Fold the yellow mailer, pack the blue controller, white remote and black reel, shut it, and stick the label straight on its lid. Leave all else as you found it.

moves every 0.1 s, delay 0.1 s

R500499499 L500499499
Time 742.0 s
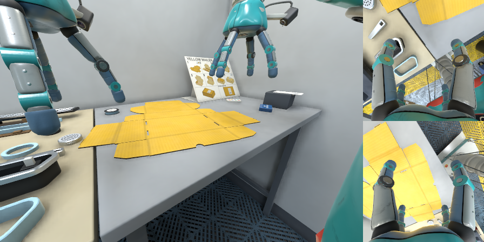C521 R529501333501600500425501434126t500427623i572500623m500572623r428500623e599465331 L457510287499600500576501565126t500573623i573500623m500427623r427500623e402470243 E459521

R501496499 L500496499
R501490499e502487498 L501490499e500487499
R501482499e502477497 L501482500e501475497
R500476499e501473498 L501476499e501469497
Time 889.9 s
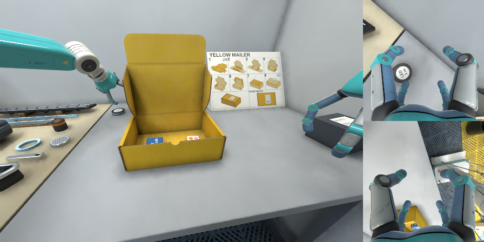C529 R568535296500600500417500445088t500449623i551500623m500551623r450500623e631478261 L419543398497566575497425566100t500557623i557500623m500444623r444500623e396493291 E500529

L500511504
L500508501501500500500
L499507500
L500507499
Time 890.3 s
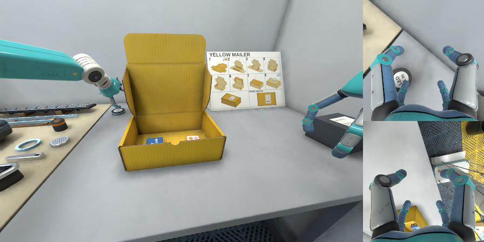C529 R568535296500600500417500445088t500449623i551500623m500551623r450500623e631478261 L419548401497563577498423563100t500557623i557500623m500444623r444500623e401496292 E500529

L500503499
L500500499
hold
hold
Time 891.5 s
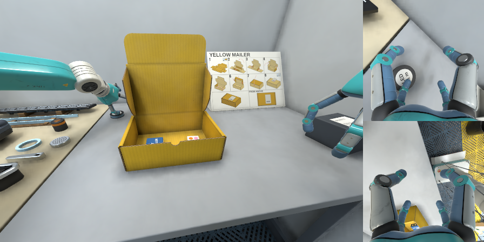C529 R568535296500600500417500445088t500449623i551500623m500551623r450500623e631478261 L421552389497563578498422563094t500557623i557500623m500450624r444500623e390500286 E500529

L507503463m500489499
L507503463m500489499
L508503463m500487499
L509504463m500485498
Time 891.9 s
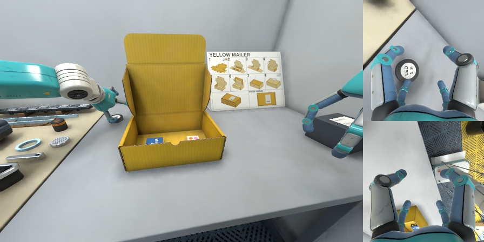C529 R568535296500600500417500445088t500449623i551500623m500551623r450500623e631478261 L425552374497563578498422563094t500557623i557500623m500449624r444500623e381503279 E500529

L507500472m500496499
L503499485m500503500
hold
Lm500504501
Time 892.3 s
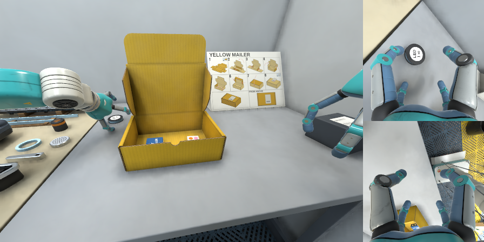C529 R568535296500600500417500445088t500449623i551500623m500551623r450500623e631478261 L428554362497563578498422563104t500557623i557500623m500440623r444500623e376506274 E500529

Lm500502500
L500490499499499500500
L500476499498498499500
L501474499495495497500
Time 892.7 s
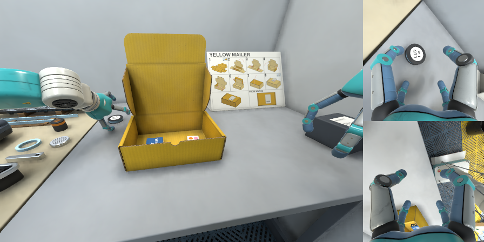C529 R568535296500600500417500445088t500449623i551500623m500551623r450500623e631478261 L428553362497564577497423564100t500557623i557500623m500443623r444500623e376505274 E500529

L501485497491491495500
L501494496487487493500
L500497496484484492500
L501496496482482491500
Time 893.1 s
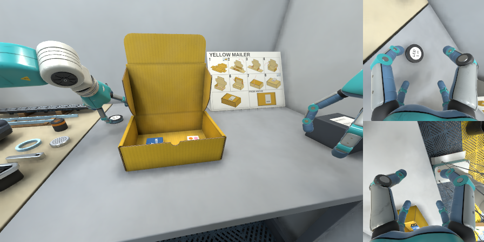C529 R568535296500600500417500445088t500449623i551500623m500551623r450500623e631478261 L428546361492573568483432571100t500557623i557500623m500443623r444500623e378501277 E500529

L501496495481481490500
L501496495481481490500
L500497495481481490500
L500497496482481491500
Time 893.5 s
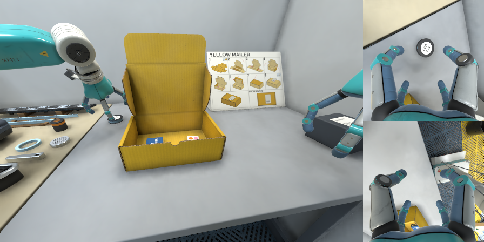C529 R568535296500600500417500445088t500449623i551500623m500551623r450500623e631478261 L428546359489591539450461577100t500557623i557500623m500443623r444500623e387499285 E500529

L500497496482481491500
L500497495481481490500
L500497495481482490500
L500498496486486492500
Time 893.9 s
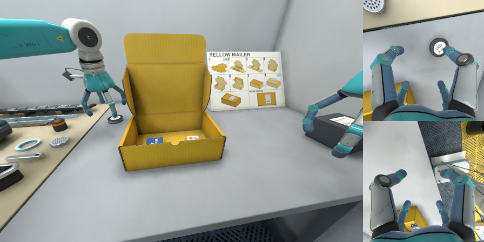C529 R568535296500600500417500445088t500449623i551500623m500551623r450500623e631478261 L428545357494599513428486568100t500557623i557500623m500443623r444500623e393497288 E500529

L500498498493493496500
hold
hold
hold
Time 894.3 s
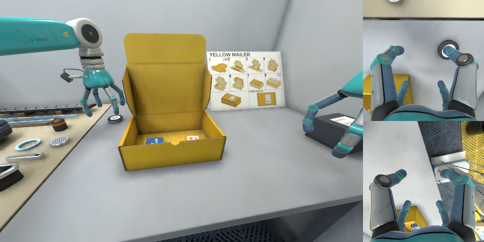C529 R568535296500600500417500445088t500449623i551500623m500551623r450500623e631478261 L428545355501600500419501559100t500557623i557500623m500443623r444500623e397496290 E500529

hold
hold
L499499500
hold
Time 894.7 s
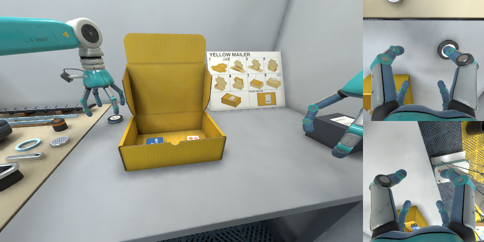C529 R568535296500600500417500445088t500449623i551500623m500551623r450500623e631478261 L428545356501600500420501559100t500557623i557500623m500443623r444500623e397496290 E500529

hold
hold
L494508515504500501500t500495500i495500500m500506500r505500500
L487517532507500501500
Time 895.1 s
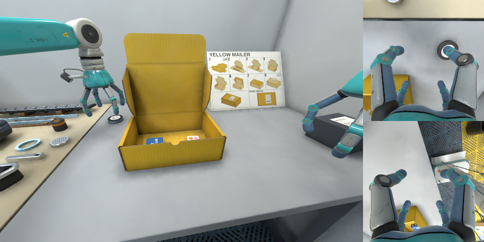C529 R568535296500600500417500445088t500449623i551500623m500551623r450500623e631478261 L428545356500600500420500559100t500557623i557500623m500443623r444500623e397496290 E500529

L485521537508500500500m500506500r505500500
L487520534507500500500t500498500i495500500m500506500r505500500
L491518522505500500500i495500500m500506500r505500500
L496517511t500498500i495500500m500506500r505500500
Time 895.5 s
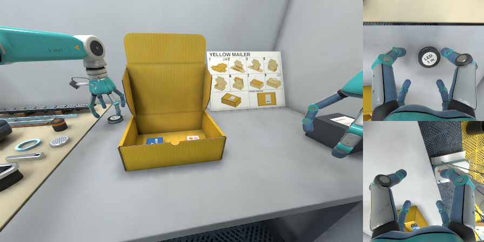C529 R568535296500600500417500445088t500449623i551500623m500551623r450500623e631478261 L422554371500599510420494559088t500552623i551500623m500451623r450500623e410494295 E500529

L498521504502500501500t500497500i495500500m500505500r505500500
L499522501t500496500i495500500m500505500r505500500
L499515499t500496500i495500500m500505500r505500500
Lt500496500i495500500m500505500r505500500
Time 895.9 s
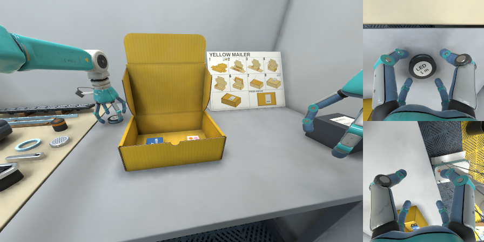C529 R568535296500600500417500445088t500449623i551500623m500551623r450500623e631478261 L421563373500599512420493559078t500548623i545500623m500457623r456500623e418494296 E500529

Lt500496500i495500500m500505500r505500500
L501501500t500495500i495500500m500505500r505500500
Lt500495500m500505500r505500500
Lt500495500i495500501m500505500r505500500
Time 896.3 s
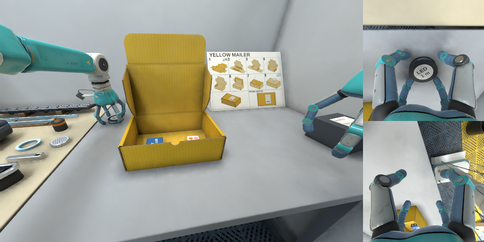C529 R568535296500600500417500445088t500449623i551500623m500551623r450500623e631478261 L421564373499599512420492559067t500543623i542500623m500462623r461500623e419494296 E500529

Lt500495500i495500501m500505500r505500500
Lt500495500m500505500r505500500
Lt500495500i495500500m500505500r505500500
Lt500495500i495500500m500505500r505500500
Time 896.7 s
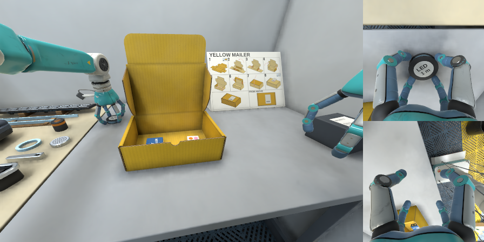C529 R568535296500600500417500445088t500449623i551500623m500551623r450500623e631478261 L421563373499599512420492559057t500537623i539500623m500467623r466500623e419494296 E500529

Lt500500499i495500500m500499500r501500500
Lt500501500i495500501m500499500r499500500
L500499500
L501492500i495500500
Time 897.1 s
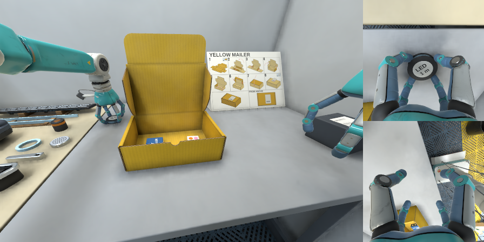C529 R568535296500600500417500445088t500449623i551500623m500551623r450500623e631478261 L421564373499599512420492559056t500537623i536500623m500467623r467500624e419494296 E500529

L501482500i494500500
L499468499t500496499i495500499m500505499r506500499
L499457498t500492498i490500497m500511497r512500497
L500452499t500488497i485500495m500517495r518500495
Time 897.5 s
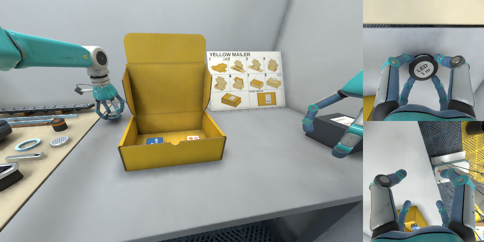C529 R568535296500600500417500445088t500449623i551500623m500551623r450500623e631478261 L421557373499599512420492559055t500536623i532500624m500468623r466500624e412493295 E500529

L500455499t500489497i486500495m500515495r515500495
L500471499t500500501i501500502m500498502r498500502
Lt500500503i502500504m500497504r498500504
Li502500504m500498504
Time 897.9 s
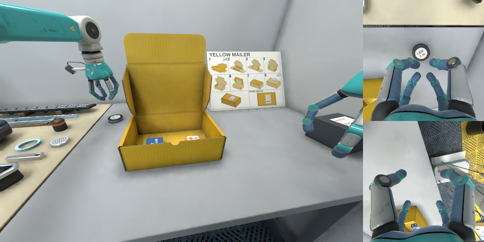C529 R568535296500600500417500445088t500449623i551500623m500551623r450500623e631478261 L421540373499599512420492559029t500525621i519500620m500482619r482500620e406487296 E500529

Lt500497501i497500501r502500501
Lt500495500i495500500m500504500r505500500
L500498499t500494500i494500500m500505500r505500500
Lt500494500i495500500m500505500r505500500
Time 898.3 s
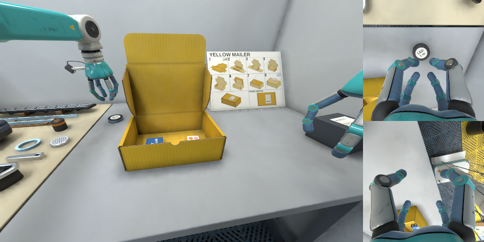C529 R568535296500600500417500445088t500449623i551500623m500551623r450500623e631478261 L421540373500599512420492559030t500524623i520500623m500480623r480500623e406487296 E500529

L501497499t500494500i495500500m500505500r505500500
Lt500494500i494500500m500506500r506500500
L500498499t500494500i494500500m500506500r506500500
Lt500494500i494500500m500506500r506500500
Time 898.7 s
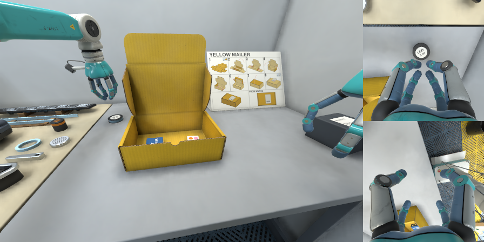C529 R568535296500600500417500445088t500449623i551500623m500551623r450500623e631478261 L421540373500599512420492559017t500516623i514500624m500486623r486500624e406487296 E500529

Lt500494500i494500500m500506500r506500500
Lt500494500i494500500m500506500r506500500
Lt500494499i494500499m500506499r506500499
L500499499t500504499i505500499m500495499r495500499
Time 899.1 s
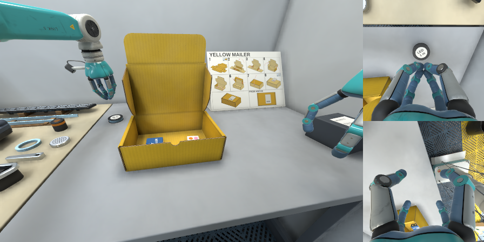C529 R568535296500600500417500445088t500449623i551500623m500551623r450500623e631478261 L421540373500599512420492559004t500509624i508500624m500492624r492500624e406487296 E500529

L499502500t500513500i514500499m500486499r486500499
L499504500t500520500i522500499m500478499r478500499
L499505501t500525500i527500500m500473500r473500500
L499505501t500525500i528500500m500472500r472500500
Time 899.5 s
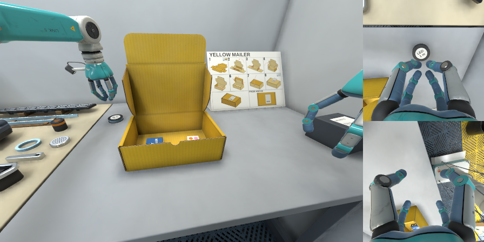C529 R568535296500600500417500445088t500449623i551500623m500551623r450500623e631478261 L421541373500599512420492559025t500520624i518500623m500482623r482500623e407487296 E500529

L499505501t500521500i522500500m500478500r478500500
L499504501t500513499m500486499
L500502500t500506499
hold
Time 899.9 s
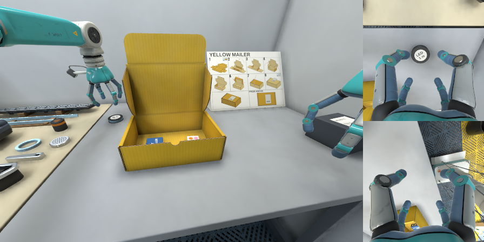C529 R568535296500600500417500445088t500449623i551500623m500551623r450500623e631478261 L420544374500599512420493559079t500547624i546500624m500454624r454500624e409488296 E500529

hold
L499498499
L498498499 B500500499
R501499498 L496498498500499500500 B500500496
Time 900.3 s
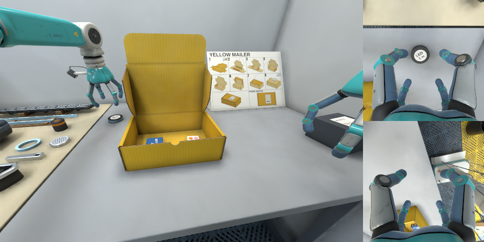C529 R568535296500600500417500445088t500449623i551500623m500551623r450500623e631478261 L420544374499599512420492559084t500549623i548500624m500451623r452500623e409488296 E500529

R502499497500501500500 L495499497 B500500492
R504498495 L495498496500499500500 B500500487
R506498494500502500500 L494498495 B500500484
R506499494 L491498494501498500500 B500499482
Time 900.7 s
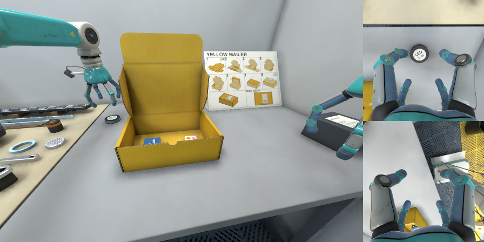C529 R569535295500600500416500446088t500449623i551500623m500551623r450500623e631477260 L418544373499599512419492558084t500549623i548500624m500451623r452500623e406488295 E500529

R505499496500501500500 L486499492500497500500 B500498480
R504499496500501500500 L483498490500497499500 B500497478
R504499496 L482498488500496499500 B500497477
R504498497500501500500 L480498487500496500500 B500496477
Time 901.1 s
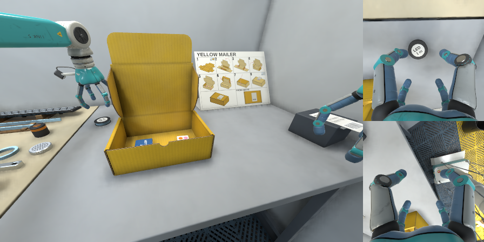C529 R571535293500600500415500447088t500449623i551500623m500551623r450500623e633476258 L412544370499599512416493555084t500549623i548500624m500451623r452500623e399490292 E500529

R503498499 L479499487500496500500 B500495478
R502499500 L479498487500496500500 B500494480
R501499500 L480498486500496500500 B500493481
R500499500 L481498486500496500500 B500492483
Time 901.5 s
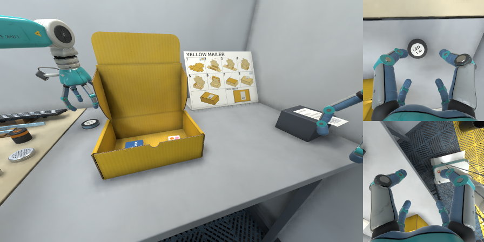C529 R573535293500600500415500448088t500449623i551500623m500551623r450500623e634475255 L402544364498599512413493549084t500549623i548500624m500451623r452500623e387492287 E500529

R500498501500499500500 L484498487500496500500 B501491485
R499498502 L487499489500497500500e489506492 B501491488
R498499502500499500500 L490499492500498500500 B501490492
R497499502501498500500 L490499492500498500500
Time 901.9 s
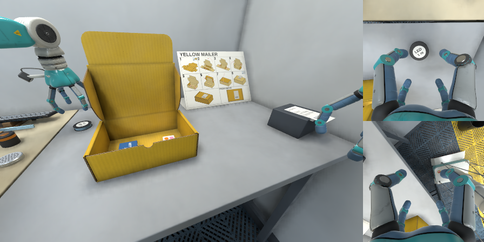C529 R572535294500600500415500447088t500449623i551500623m500551623r450500623e633476256 L396544360498599512411492545084t500549623i548500624m500451623r452500623e381494282 E500529

R497498503501498500500 L492498493
R497499503 L494499494500499500500
R498499502500499500500 L496498497500499500500
R499499501 L498499498
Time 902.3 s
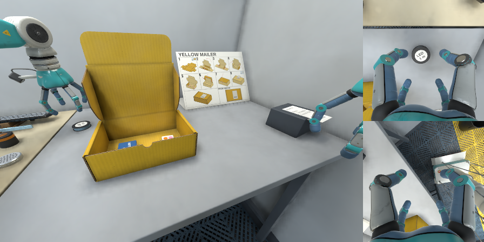C529 R571535296500600500416500445088t500449623i551500623m500551623r450500623e633477258 L394544358497599512410492543084t500549623i548500624m500451623r452500623e378494281 E500529

L499498498
hold
hold
L500499499
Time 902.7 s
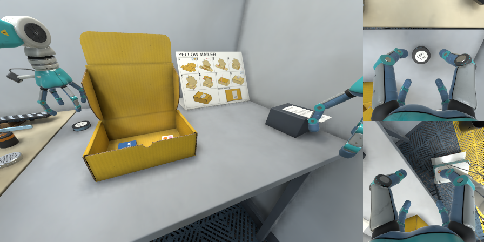C529 R571535296500600500417500445088t500449623i551500623m500551623r450500623e632477258 L393544357497599512410492543084t500549623i548500624m500451623r452500623e378494281 E500529

hold
L500500499 B500500500
L501515501495500499500
L503532502490500498500
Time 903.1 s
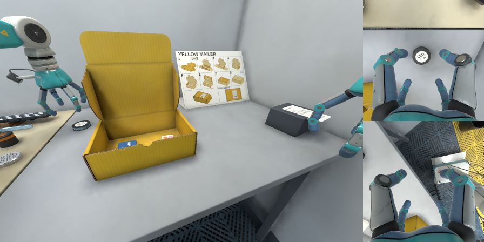C529 R571535296500600501417500445088t500449623i551500623m500551623r450500623e633477258 L393547358498600509410494543084t500549623i548500624m500451623r452500623e380495282 E500529

L502536504491500498500
R500500502 L501531503495500499500
R499498499 L499524499
L499521498
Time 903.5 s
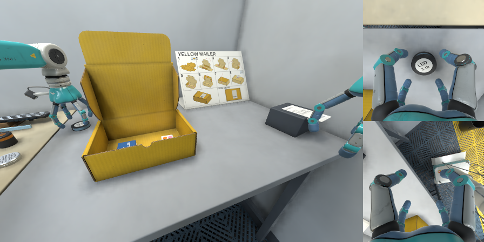C529 R571535296500600500417500445088t500449623i551500623m500551623r450500623e632477258 L394560358500600500410500543084t500549623i548500624m500451623r452500623e388497286 E500529

L500514499500500500500
hold
hold
hold
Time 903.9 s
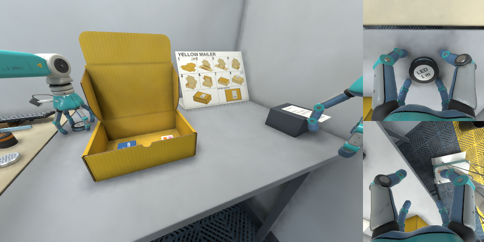C529 R571535296500600500417500445088t500449623i551500623m500551623r450500623e632477258 L394564358500600500410500543084t500549623i549500623m500451623r452500623e391499287 E500529

hold
Lt500496500i497500500m500504500r503500500
Lt500495500i496500500m500505500r505500500
Lt500495500m500505500
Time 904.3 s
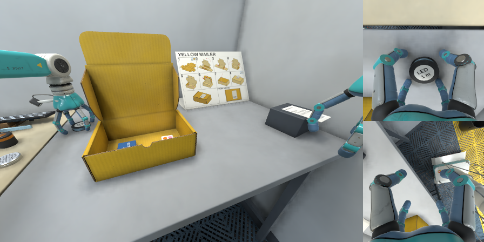C529 R571535296500600500417500445088t500449623i551500623m500551623r450500623e632477258 L394564358500600500410500543081t500547623i548500623m500453623r453500623e391500287 E500529

Lt500495500i495500500m500505500r505500500
Lt500495500i495500500m500505500r505500500
L500499500t500495500i495500500m500505500r505500500
Lt500495500i495500500m500505500r505500500
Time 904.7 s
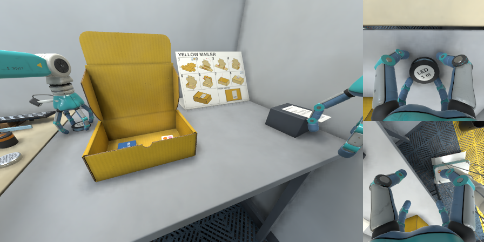C529 R571535296500600500417500445088t500449623i551500623m500551623r450500623e632477258 L394564358500600500410500543067t500540623i544500623m500459623r460500623e391500287 E500529

Lt500495500i495500500m500505500r505500500
R501499499 L501499500t500495500i495500500m500505500r505500500
Lt500495500i495500500m500505500r506500500
Lt500495500i495500500m500505500r506500500
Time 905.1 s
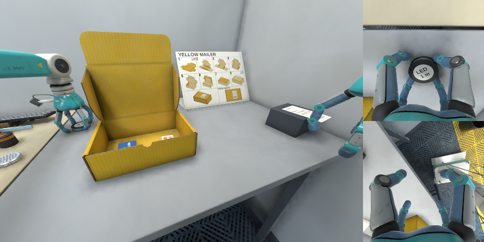C529 R571535296500600500417500445088t500449623i551500623m500551623r450500623e633477258 L394564358500600500410500543056t500534623i540500623m500465623r465500624e392499287 E500529

Lt500495500i495500500m500505500r506500500
Lt500501500i495500500m500500501r506500500
Lt500501500i495500500m500499500r501500500
Li495500500
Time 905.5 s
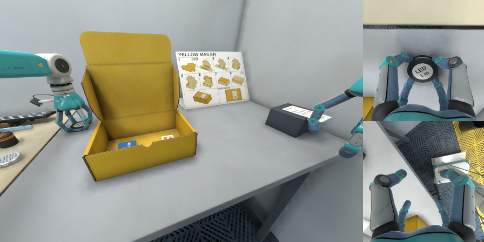C529 R571535296500600500417500445088t500449623i551500623m500551623r450500623e632477258 L394564358500600500410500543054t500533623i535500623m500465624r469500624e391499287 E500529

Lt500499500i499500500m500502499r502500499
Lt500495498i494500498m500508498r509500497
Lt500491497i488500496m500514496r515500495
Lt500489497i484500495m500517495r518500494
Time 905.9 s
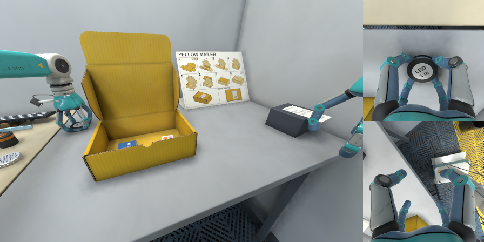C529 R571535296500600500417500445088t500449623i551500623m500551623r450500623e633477258 L394564358500600500410500543051t500531623i534500623m500467623r470500623e391499287 E500529

hold
Lr515500495
hold
hold
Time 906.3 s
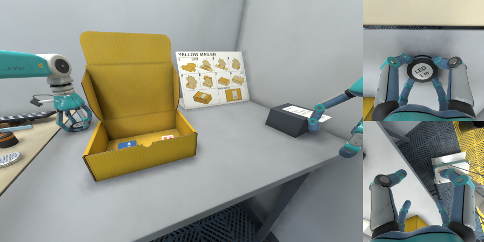C529 R571535296500600500417500445088t500449623i551500623m500551623r450500623e633477258 L394565358500600500410500543049t500530623i532500622m500468623r472500623e391500287 E500529

L500499499
hold
hold
hold
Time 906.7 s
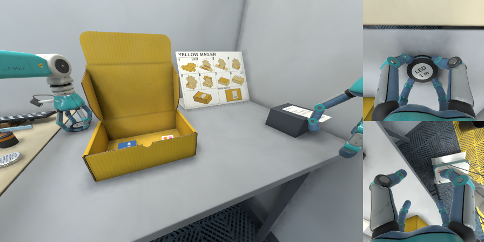C529 R571535296500600500417500445088t500449623i551500623m500551623r450500623e633477258 L394565358500600500410500543049t500530623i532500622m500468623r472500623e391500287 E500529

hold
hold
hold
L500500499
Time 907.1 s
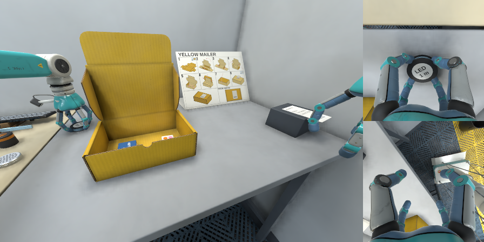C529 R571535296500600500417500445088t500449623i551500623m500551623r450500623e633477258 L394565358500600500410500543049t500530623i532500622m500468623r472500623e391500287 E500529

hold
hold
L500491499
L500480499
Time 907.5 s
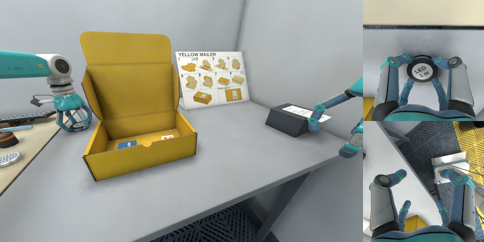C529 R571535296500600500417500445088t500449623i551500623m500551623r450500623e633477258 L394564358500600500410500543049t500530623i532500622m500468623r472500623e391499287 E500529

L500465500
L499455499
L500451499
L500456499
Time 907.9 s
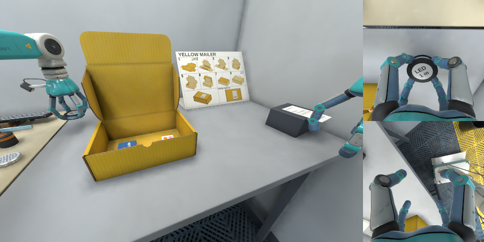C529 R571535296500600500417500445088t500449623i551500623m500551623r450500623e633477258 L394550358500600500410500543049t500530623i532500622m500468623r472500623e387495286 E500529

L500471500
L500489499
hold
L500499499
